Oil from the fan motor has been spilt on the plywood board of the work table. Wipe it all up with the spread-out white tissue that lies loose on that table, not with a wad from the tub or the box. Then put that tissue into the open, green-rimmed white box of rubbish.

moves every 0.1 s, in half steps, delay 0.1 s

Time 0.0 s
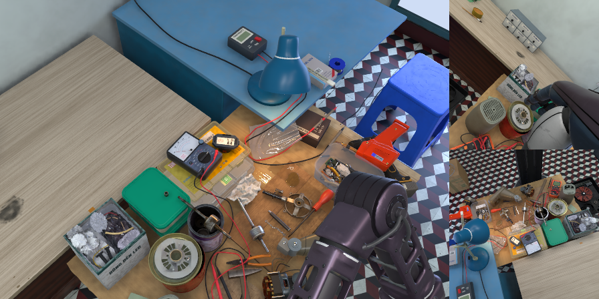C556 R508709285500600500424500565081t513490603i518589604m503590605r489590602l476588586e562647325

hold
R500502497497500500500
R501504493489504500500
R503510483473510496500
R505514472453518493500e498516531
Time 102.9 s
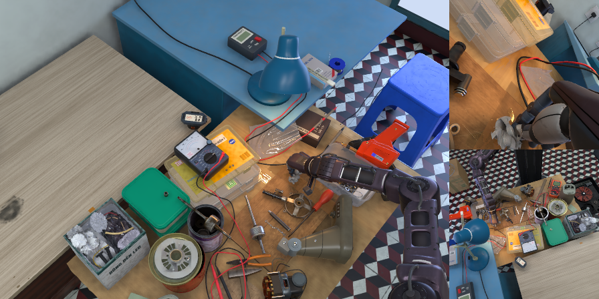C556 R569804431506599513430495571000t510538605i518541605m502543606r490539602l477540592e626728370

R506498500
R506498500
R507498501
R507498501
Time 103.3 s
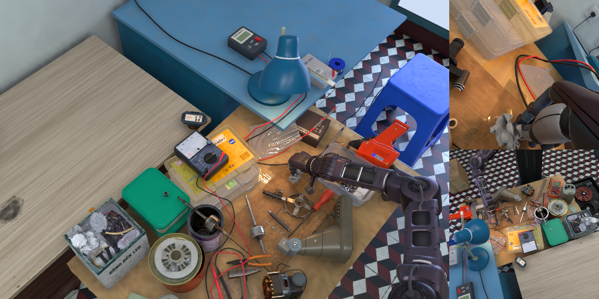C556 R570804431506599513430495571000t510538605i518541605m502543606r490539602l477540592e627728370

R506500503
R506500503
R506498500
R506498500
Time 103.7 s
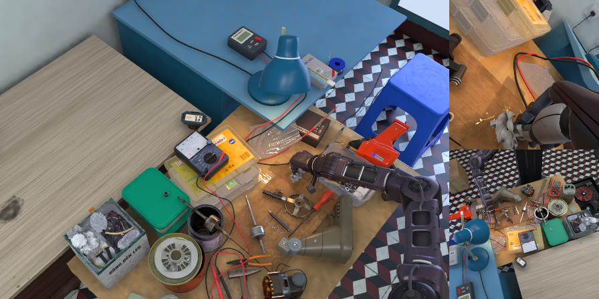C556 R572804432506599513430495571000t510538605i518541605m502543606r490539602l477540592e627728370

R506498500
R507498501
R507498501
R504498501
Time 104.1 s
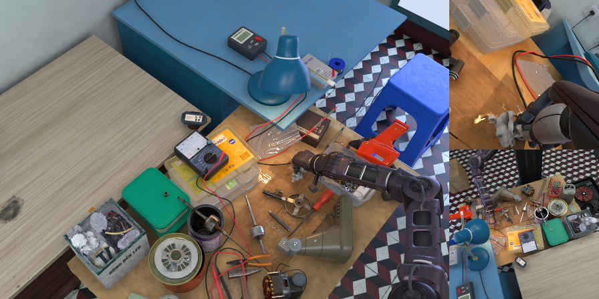C556 R573804433506599513430495571000t510538605i518541605m502543606r490539602l477540592e628728370

R504498501
hold
hold
R500500497
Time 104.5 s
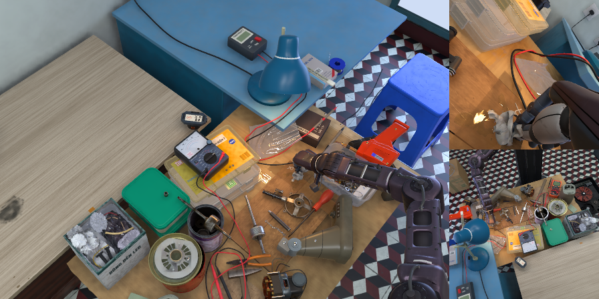C556 R574804433506599513430495571000t510538605i518541605m502543606r490539602l477540592e628727370

hold
hold
hold
R501498499
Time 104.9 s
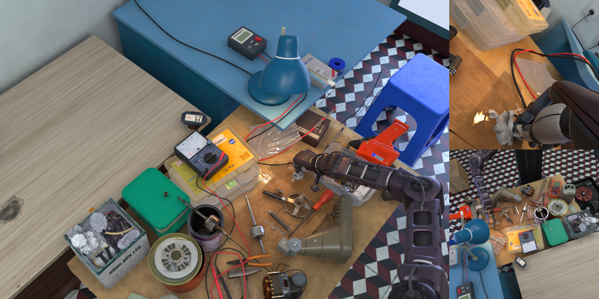C556 R574804433506599513430495571000t510538605i518541605m502543606r490539602l477540592e628727370

R506498500
R507498501
R507498501
hold
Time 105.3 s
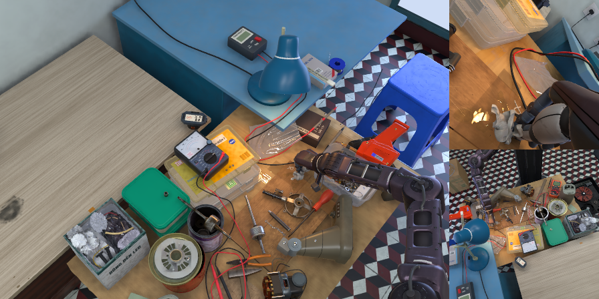C556 R575804433506599513430495571000t510538605i518541605m502543606r490539602l477540592e628727370

hold
hold
hold
hold
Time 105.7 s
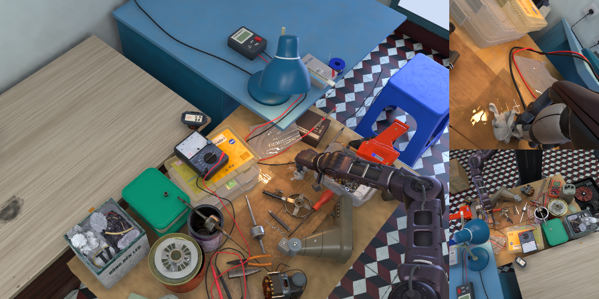C556 R576804434506599513430495571000t510538605i518541605m502543606r490539602l477540592e628727370

hold
hold
hold
hold
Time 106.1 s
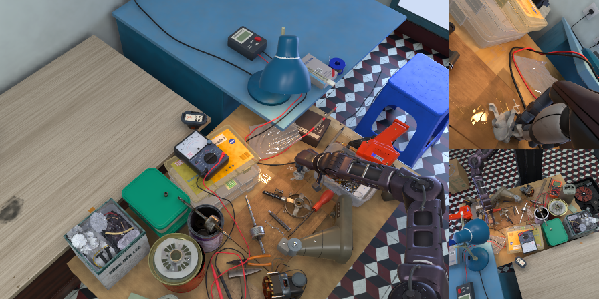C556 R576804434506599513430495571000t510538605i518541605m502543606r490539602l477540592e628727370

hold
R501498493499500501500
R504496487496498504500
R505496486494498506500
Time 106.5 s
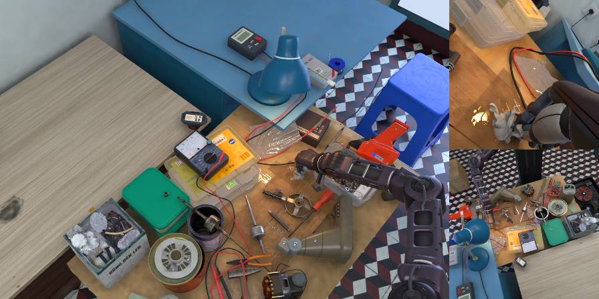C556 R576804433505599513430495571000t510538605i518541605m502543606r490539602l477540592e628727369

R504494484494500506500
R501488484496500504500
R500478483497500503500
R497472486
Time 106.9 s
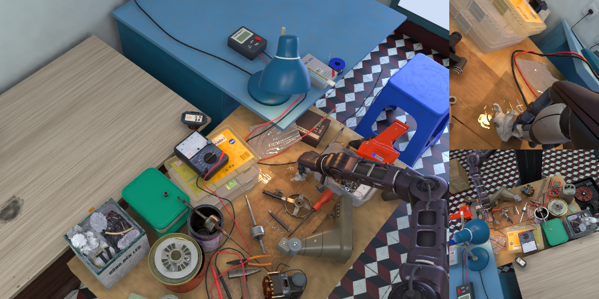C556 R577802430502600509430495571000t510538605i518541605m502543606r490539602l477540592e631725369

R493470485
R490474482
R486482478
R484494476
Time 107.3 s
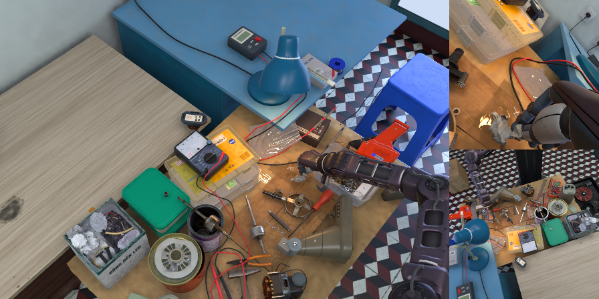C556 R575797427501600509430495571000t510538605i518541605m502543606r490539602l477540592e634722368

R486504478499500501500
R490514485
R494520492
R497524497
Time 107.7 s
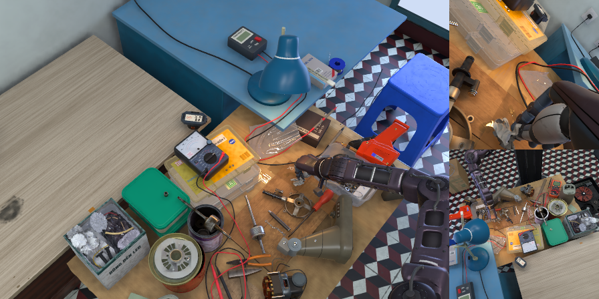C556 R573799424501600508430495571000t510538605i518541605m502543606r490539602l477540592e634722368

R499524499
R499520496
R497514494
R496506493
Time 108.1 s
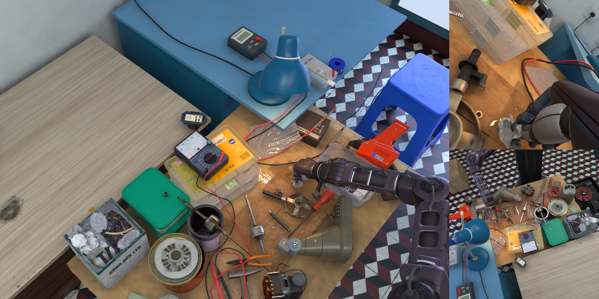C556 R572803424501600508430495571000t510538605i518541605m502543606r490539602l477540592e633725368

R494502494501500499500
R494500492
R494500492
R496498493
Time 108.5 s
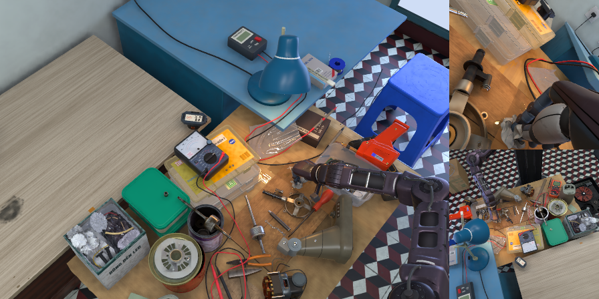C556 R572804423501600509430495571000t510538605i518541605m502543606r490539602l477540592e632726368

R496498493
R494500492
R494500492
R494500494
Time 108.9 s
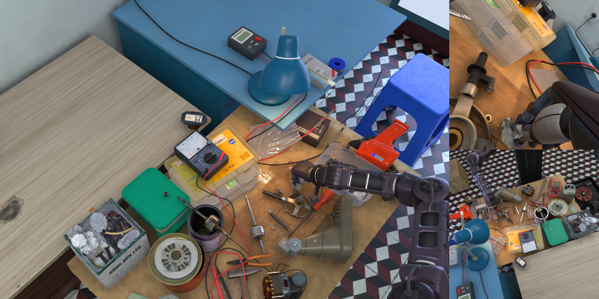C556 R571804422501600509430495571000t510538605i518541605m502543606r490539602l477540592e633726368

R494498494
R494498492
R494498492
R496498493
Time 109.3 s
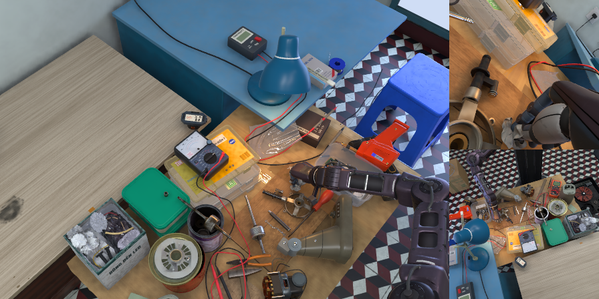C556 R570804421501600509430495571000t510538605i518541605m502543606r490539602l477540592e633726368

R496500493
R496500493
R494500494
R493498496
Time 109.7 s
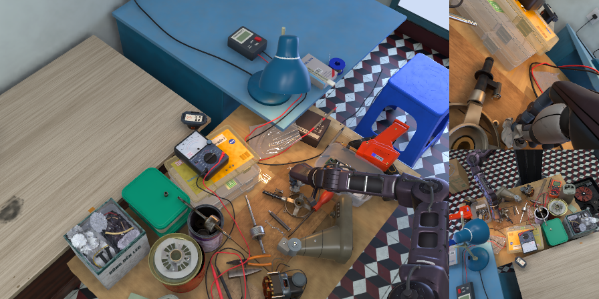C556 R569804420501600509430495571000t510538605i518541605m502543606r490539602l477540592e633726368

R494498497
R496498501
R499498504
R500500506
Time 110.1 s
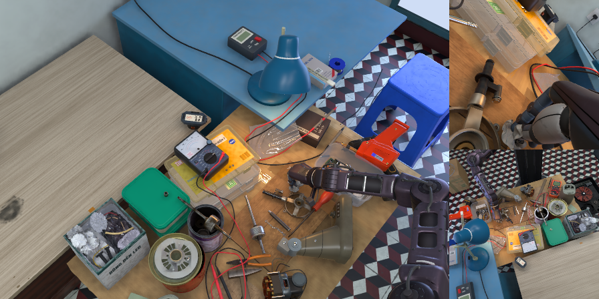C556 R568804420501600509430495571000t510538605i518541605m502543606r490539602l477540592e632726368

R501500504
R501498504
R503498506
R503498506
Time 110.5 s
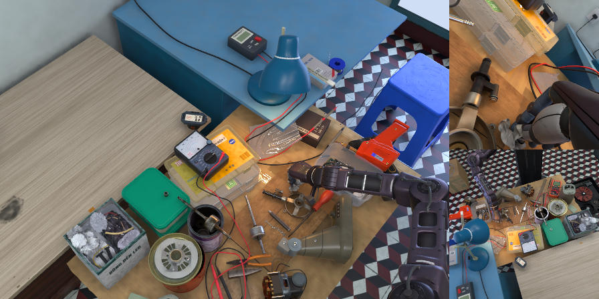C556 R568804421501600509430495571000t510538605i518541605m502543606r490539602l477540592e632727368

R504500504
R504498504
R504498504
R503498503
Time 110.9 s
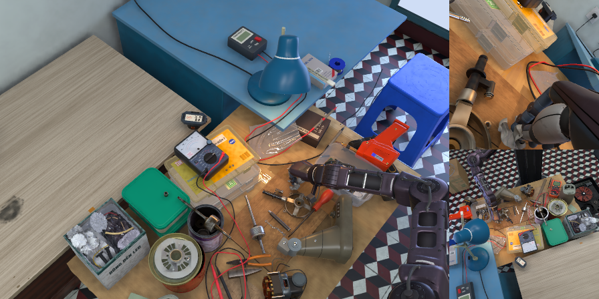C556 R569804422501600509430495571000t510538605i518541605m502543606r490539602l477540592e631727368

R503498503
hold
hold
R501500499
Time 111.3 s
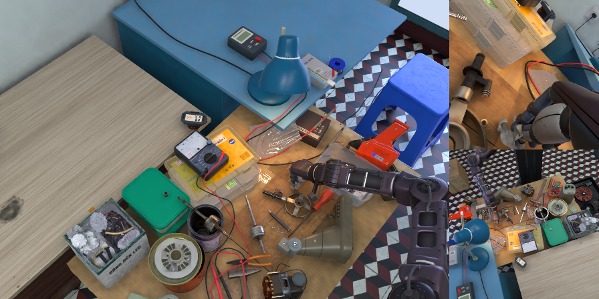C556 R570804423501600509430495571000t510538605i518541605m502543606r490539602l477540592e631726368

hold
hold
hold
hold
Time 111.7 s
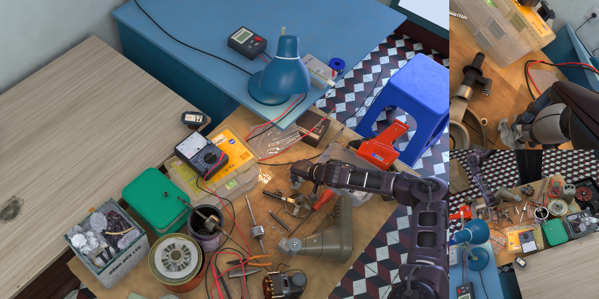C556 R570804423501600509430495571000t510538605i518541605m502543606r490539602l477540592e631726368

R500498500
R501498501
R503498503
R506500503
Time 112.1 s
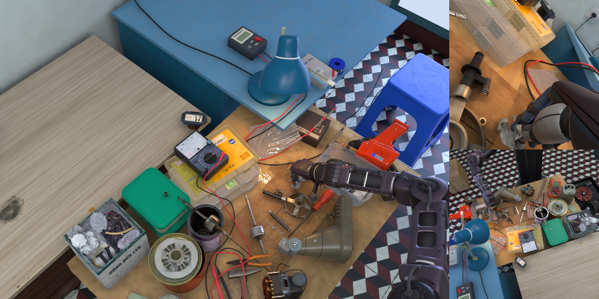C556 R570804424501600509430495571000t510538605i518541605m502543606r490539602l477540592e631726368

R506500503
R504498504e497492503
R503498503
R504498504
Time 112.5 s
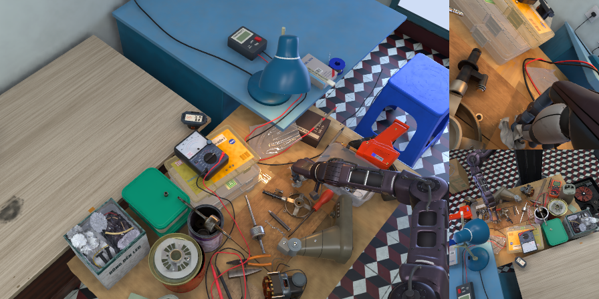C556 R571804425501600509430495571000t510538605i518541605m502543606r490539602l477540592e631726369

R506500503
R504500504
R503498503
R501498501
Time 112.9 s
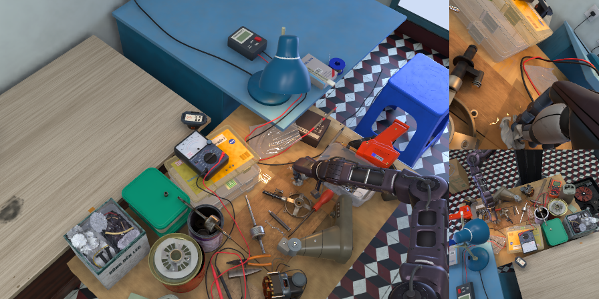C556 R572804426501600509430495571000t510538605i518541605m502543606r490539602l477540592e631725369

R504498501
R504500501
R503500503
R500498500
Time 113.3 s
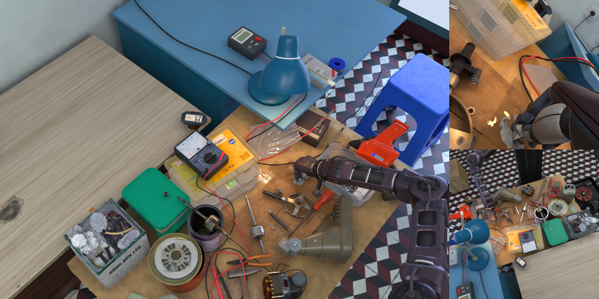C556 R573804427501600509430495571000t510538605i518541605m502543606r490539602l477540592e631725369

hold
hold
hold
hold
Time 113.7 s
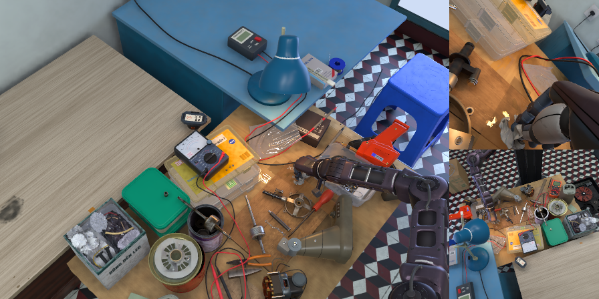C556 R573804427501600509430495571000t510538605i518541605m502543606r490539602l477540592e631725369

hold
hold
hold
hold
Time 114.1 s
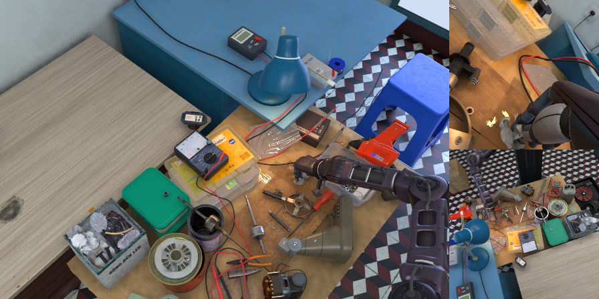C556 R573804427501600509430495571000t510538605i518541605m502543606r490539602l477540592e631725369

hold
hold
hold
hold
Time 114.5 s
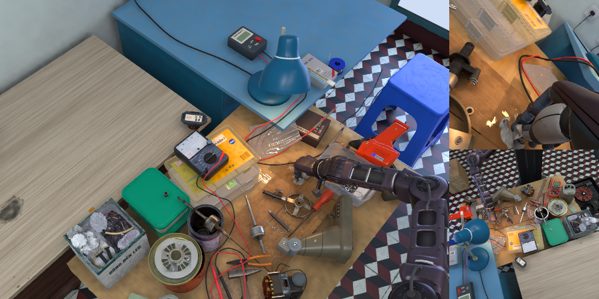C556 R573804427501600509430495571000t510538605i518541605m502543606r490539602l477540592e631725369

R497500494
R497500492
R497500489
R497498489
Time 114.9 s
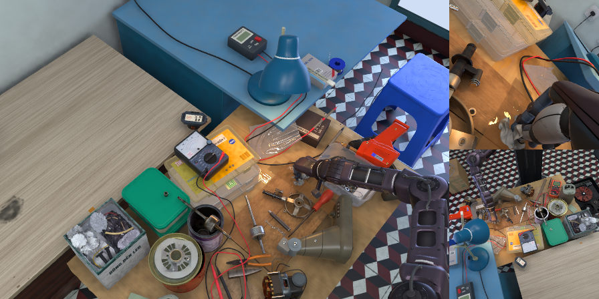C556 R573804426501600509430495571000t510538605i518541605m502543606r490539602l477540592e631725369

R496498487
R496498487
R497500489
R496500490
